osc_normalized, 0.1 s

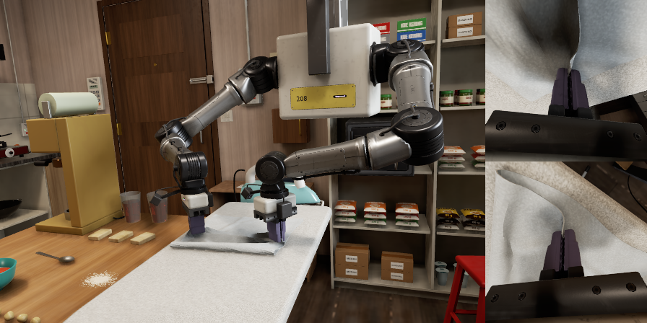R 474 -240 906, -1 0 -100, -65 -76 0, 2. L 445 -17 905, 0 0 -100, -86 51 0, 2. Base. Camera 1243 346 1248, -86 -48 -17, -48 88 -6

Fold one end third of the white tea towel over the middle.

[0.000, 0.000, 0.000, 0.000, 0.000, 0.000, 0.14, 0.000, 0.000, 0.000, -0.001, 0.000, -0.013, 0.14, 0.000, 0.000, 0.000]
